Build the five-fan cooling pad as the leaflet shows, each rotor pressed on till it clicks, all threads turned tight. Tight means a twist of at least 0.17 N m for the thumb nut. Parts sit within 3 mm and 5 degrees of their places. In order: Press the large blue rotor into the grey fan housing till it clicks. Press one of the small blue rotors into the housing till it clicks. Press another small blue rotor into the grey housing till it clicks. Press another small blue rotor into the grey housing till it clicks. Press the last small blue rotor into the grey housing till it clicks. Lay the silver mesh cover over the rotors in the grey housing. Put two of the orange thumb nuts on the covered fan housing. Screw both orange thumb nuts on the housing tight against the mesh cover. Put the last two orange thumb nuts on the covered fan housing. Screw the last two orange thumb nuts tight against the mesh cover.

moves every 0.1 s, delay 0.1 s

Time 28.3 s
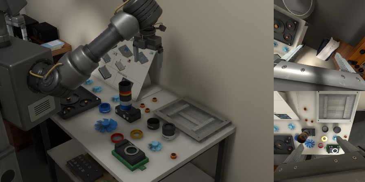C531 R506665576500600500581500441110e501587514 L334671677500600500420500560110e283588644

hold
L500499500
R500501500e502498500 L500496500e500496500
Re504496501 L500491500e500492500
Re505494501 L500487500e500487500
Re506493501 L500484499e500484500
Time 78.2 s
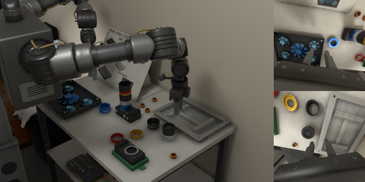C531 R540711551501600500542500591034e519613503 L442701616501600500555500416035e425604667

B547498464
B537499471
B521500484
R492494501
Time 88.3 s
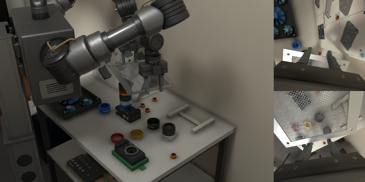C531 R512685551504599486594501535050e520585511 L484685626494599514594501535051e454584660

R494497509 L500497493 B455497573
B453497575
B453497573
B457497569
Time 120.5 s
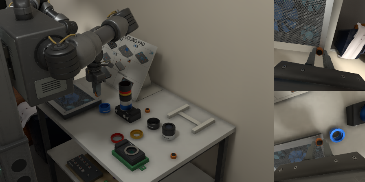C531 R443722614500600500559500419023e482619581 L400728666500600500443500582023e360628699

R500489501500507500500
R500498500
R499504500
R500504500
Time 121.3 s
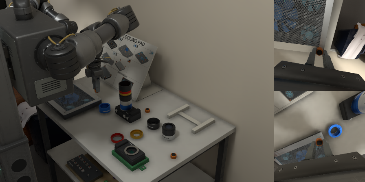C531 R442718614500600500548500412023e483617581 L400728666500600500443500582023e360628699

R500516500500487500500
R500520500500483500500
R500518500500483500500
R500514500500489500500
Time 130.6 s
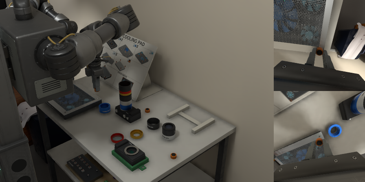C531 R442717614500600500548500412023e483616581 L400728666500600500443500582023e360628699

hold
R500501500
hold
hold
R500507500500493500500
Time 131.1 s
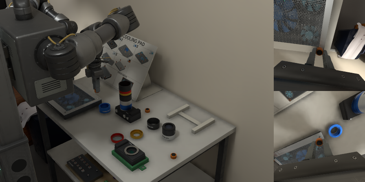C531 R442718614500600500548500412023e483617581 L400728666500600500443500582023e360628699

R500513499500487500500
R500518499500483500500
R500517500500483500500
R500514500500488500500
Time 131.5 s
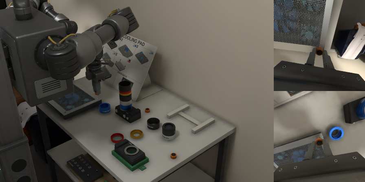C531 R442722614500600500559500419023e482619581 L400728666500600500443500582023e360628699

R500510500
R501507500
R501505500
R500504500
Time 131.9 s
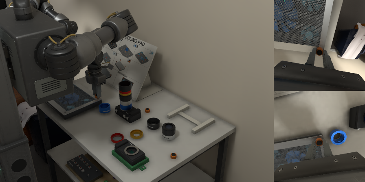C531 R443726614500600500567500426023e481622582 L400728666500600500443500582023e360628699

hold
R500502499
hold
hold
R500501500500524500500 L500501499500524500500
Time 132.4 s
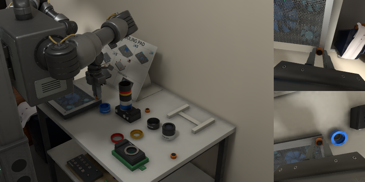C531 R443727614500600500567500426023e481622582 L400728666500600500443500582023e360628699

R500501500500549500500e510525493 L500501499500547500500
R500501500500565500500 L500501498500563500500e502499500
R500501499500566500500 L500501498500565500500
R500501499500566500500e503515497 L500501498500566500500
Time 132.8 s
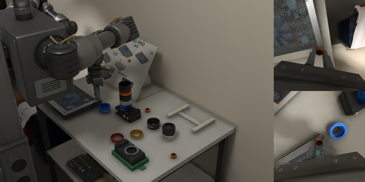C531 R442727614500600500524500403023e484629580 L400728666500600500487500599023e360628699

R500501499500566500500 L500501498500565500500
R500501499500566500500 L499501498500565500500e501499500
R500501499500566500500e500510499 L499501498500566500500
R500501499500566500500e499500501 L498501498500566500500
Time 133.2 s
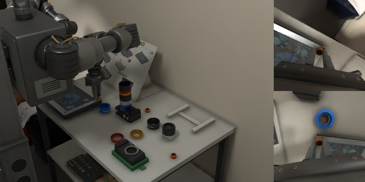C531 R443727615500600500441500419023e485635579 L400728666500600500567500575023e360627699

R500501499500566500500e499499501 L498501498500566500500
R500501499500566500500e499499501 L498501498500565500500
R500501499500566500500e500501500 L498501498500565500500
R500501499500567500500e499500501 L497501499500566500500
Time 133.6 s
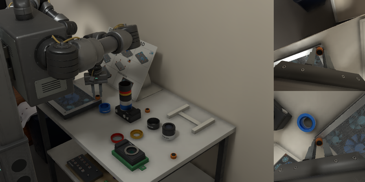C531 R443727615500600500400500492023e485635579 L400728665500600500600500498023e360627699

R499501499500566500500e499504500 L497501499500566501500
R499501499500566500500e499502500 L497501499500565501500
R499501499500567500500e500502500 L497501499500566501500e495507500
R499501499500566500500e500500500 L497501500500566501500
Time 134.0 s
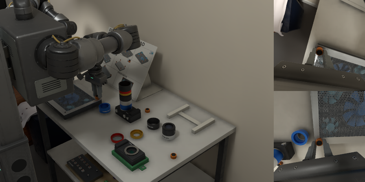C531 R443727615500600500423500563023e485635579 L400728666500600500572500431023e360626699

R499501499500565500500e500502500 L498501500500565501500
R499501499500566500500e500500500 L498501501500565501500
R499501499500566501500e500503500 L499501501500565500500
R499501499500566500500e500500500 L499501501500565500500
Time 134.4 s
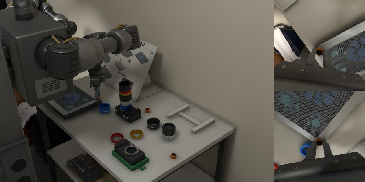C531 R443727614500600500510500599023e485635579 L399728666500600500484500401023e358628699

R499501500500566500500e500500500 L499501501500565501500
R499501500500566500500e500500500 L500501501500566501500
R499501500500566500500e500503499 L500501501500566500500
R499501500500566500500e501499499 L500501501500566500500
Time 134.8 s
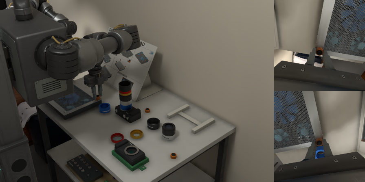C531 R443727614500600500583500556023e485635579 L399728666500600500415500447023e359628699

R500501500500561500500 L500501501500561500500
R500501500500542500500 L500501501500542500500
hold
hold
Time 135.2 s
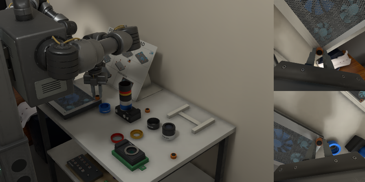C531 R443727614500600500599500483023e486637578 L400728666500600500402500521023e359628699

hold
R500501500500496500510 L500501501501495500510
R500501500500488500507 L500501501501488500507
R500501500500469500500e499490502 L500501500500469500500
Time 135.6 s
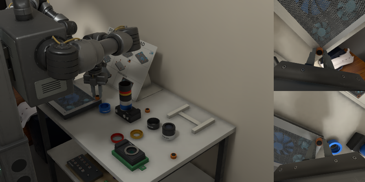C531 R443727614500600500598500481025e486637578 L400728666500600500403500523026e359628699

R500501500500451500500 L500499499500450500500
R500500500500439500500 L500499499500437500500
R500500500500436500500 L500499499500434500500e500499500
R500500500500436500500e497490503 L500500499500434500500
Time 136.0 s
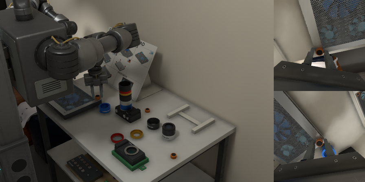C531 R443728614500600500594500535030e485633579 L400728666500600500405500468033e359629699

R500500500500436500500 L500500499500434500500
R500500500500436500500e499500501 L500500499500434500500
R500499500500437500500 L500499499500435500500
R499500499500436501500e501502499 L500500499501435500500e501500501
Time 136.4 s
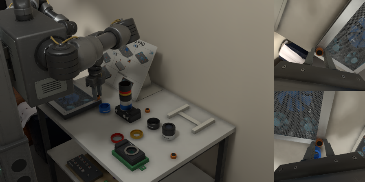C531 R443728614500600500536500593030e484629580 L400728666500600499464499407030e359629699

R500500499500436500500e500499500 L500501499501435500500
R500500500500436500500e501504499 L500500500500434500500
R501500500500437500500 L500500500500434500500
R500501500500437500500e500502500 L500500500500434500500
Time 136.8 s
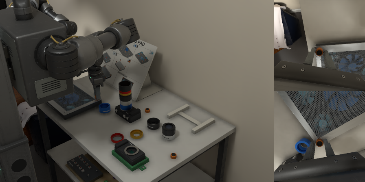C531 R443728614500600500454500589030e484629580 L400728666500600500547500412030e359629699

R500500500500436500500 L500500500500435500500
R500500499500436500500e501503499 L500500500500435500500e501498500
R501499500500436500500e501500499 L500500500500435500500
R500500499500436500500e501503499 L500499500501434500500
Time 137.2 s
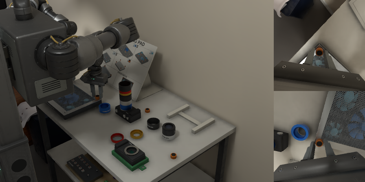C531 R443728614500600500406500535030e483629581 L400728666500600500595500468030e358630699

R500500500500437500500e499499501 L500499500500435500500
R499500500500436500500e500501500 L500500500500434500500
R500500500500437500500e501501499 L500500500500434500500
R500499500500436500500e501499499 L500499500500434500500
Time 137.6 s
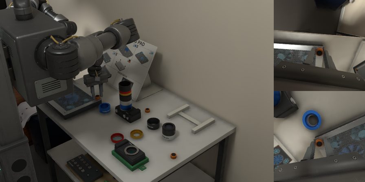C531 R443728614500600500417500445030e483629581 L399728666500600500579500561030e358629699

R501501500500437500500e501500499 L500500499500435500500
R500500500500436500500e500499500 L500500499500434500500
R500500500500440500500e500498500 L500500500500438500500
R500500500500460500500 L500500500500459500500
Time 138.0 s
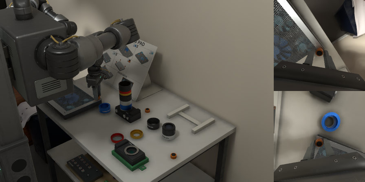C531 R443728614500600500486500401030e484629580 L399728666500600500504500600030e358629699

R500500499500482500500 L500500500500482500500
L500500499500496500500
hold
R500500500
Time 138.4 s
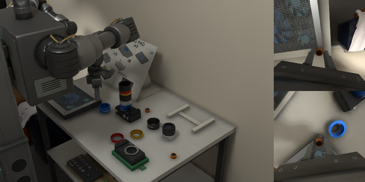C531 R443728614500600500522500402030e483628581 L400728666500600500468500595030e358629699

R500500500500503500470 L500500500500503500470
R500500500500507500500 L500500500500507500500
R500500500500521500500 L500500500500521500500
R500500500500541500500 L500500500500541500500
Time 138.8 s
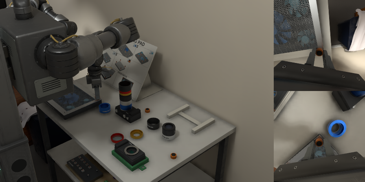C531 R443728614500600501518500402024e484629580 L400728666500600500472500596024e358630699

R500500500500557500500 L500500500500557500500
R500500500500563500500 L500500500500564500500
R500500500500565500500e503511497 L500500500500566500500e501499499
R500500499500564500500 L500500499500565500500
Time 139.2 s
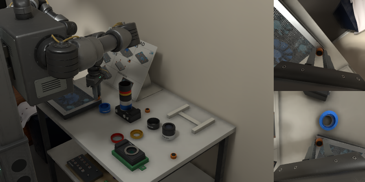C531 R443728614501600500455500411023e485634579 L400728666500600500536500593023e358630699

R500500499500564500500e500501500 L500500499500566500500
R500500500500564500500e500500500 L500500499500565500500
R500500500500564500500e499497501 L500500499500565500500
R500500500500565500500e501502499 L499500499500565500500
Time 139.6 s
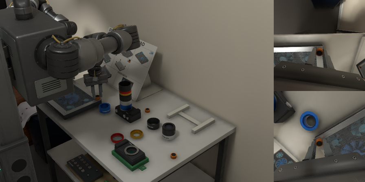C531 R443728614500600500406500465023e485635579 L400728666500600500590500543023e358630699

R500500500500565500500e500498500 L499500499500566500500
R500500500500565500500e501501499 L499500499500566500500
R500500500500565500500e500499500 L499500499500566500500
R500500500501565500500e501503499 L499500499500566500500
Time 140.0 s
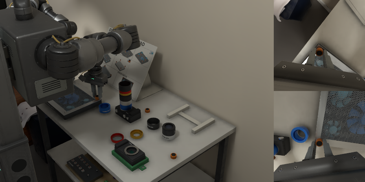C531 R443728614500600499417500556023e485635579 L400728666500600500587500450023e358630699

R500500500501565500500e501497500 L499500500500565500500
R500500500500565500500 L499500500500565500500
R500500500500565500500e500499500 L499500500500566500500e502498500
R500500500500565500500e501502499 L499500500500566500500
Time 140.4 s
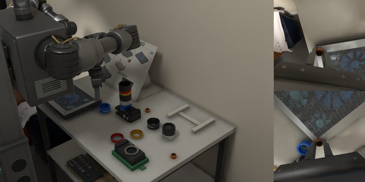C531 R443728614500600500488500599023e485636579 L400728666500600500519500402023e358629699

R500500500500565500500e500495501 L500500500500566500500
R500500500500564500500 L500500500500565500500
R500500500500565500500e500499500 L500500501500566500500
R500500500500565499500e500502499 L500500501500566500500
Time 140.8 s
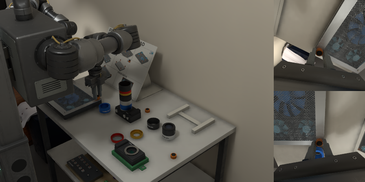C531 R443728614499600500567501574023e485636579 L399729665500600499437500422023e359629699

R500500499500565499500e500503499 L500500501500566500500
R500500499500565500500e500503500 L500500500500566500500
R500500499500552500500 L500500501500553500500
R500500499500529500500 L500500501500529500500
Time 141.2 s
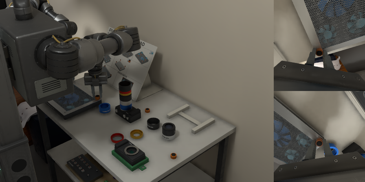C531 R443728614499600500600501497023e486637578 L399729665500600500400500498023e359628699

hold
L500499501500501500500
hold
L500500500
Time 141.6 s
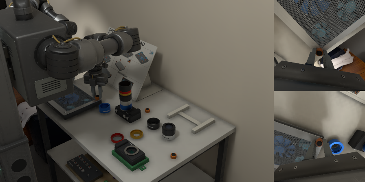C531 R443728614499600501596501472023e486638578 L399729665500600499403500524023e359628699

hold
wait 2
R500500499500495499510 L500500500500496500510
R500500499500488499507 L500500500501488500507
R500500499499468499500 L500499500501468500500
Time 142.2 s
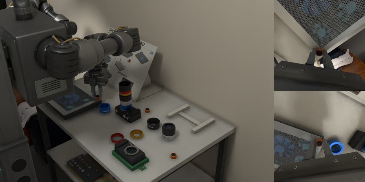C531 R443728614499600501597501475023e486637578 L399729665500600499402500521023e359628699

R500500500499449499500 L500499500500448500500
R500500500500436500500e495482506 L500500500500436499500e498500500
R500500500500434500500 L500501500500433500500
R500500500500433500500 L500500500500433500500
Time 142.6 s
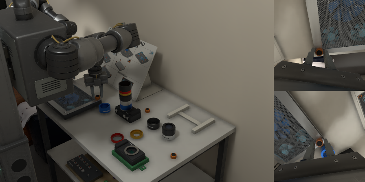C531 R443728614500600500592500540030e485634579 L399729666500600500410500456030e359629699

R500499500500434500500e496493504 L501499500500433500500
R500499500500433500500e500500501 L500499500500432500500e499500499
R500500499500434500500 L500500499500432500500
R500500499500433500500e501503499 L500500499500432500500
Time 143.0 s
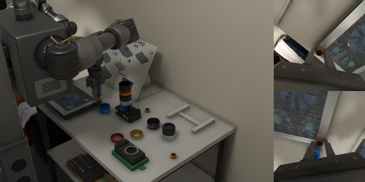C531 R442728614500600500528500596030e484630580 L399728666500600500478500403030e358629699

R500500500500434500500 L500500499500433500500
R500500500500433500500e501503499 L500500500501433500500e501499501
R500500500500434500500e499499501 L500500500500433500500
R500500499500434500500e501502499 L500500500500433500500
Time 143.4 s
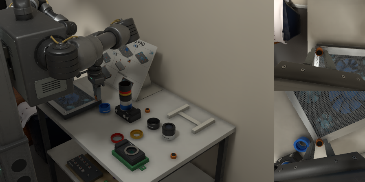C531 R443728614500600500444500583030e483629581 L399729666500600500562500421030e358630699

R500500500500434500500e500501500 L501499500500433500500
R500499500500433500500e500500500 L500499500500433500500
R500500500500433500500e500500500 L500500500500432500500
R500499500500434500500e500497500 L500500500500433500500
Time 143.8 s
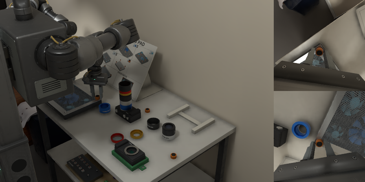C531 R443728614500600500400500510030e483630581 L399728666500600500600500498030e358630699

R500500500500434500500e501503499 L500500500500433500500
R500500500500433500500 L500500500500432500500
R501500500500433500500e501501499 L500500500500432500500
R500500500500433500500e501500499 L500500500500432501500
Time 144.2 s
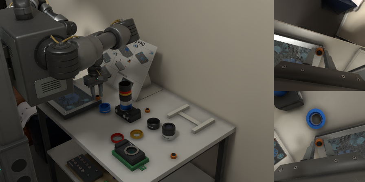C531 R443728614500600500428500430030e483630580 L400728666501600500565500576030e358630699

R500500499500438500500e501504500 L500500500500437501500
R500500500500459500500 L500500499500458500500
R501500500500481500500 L500500499500481500500
hold
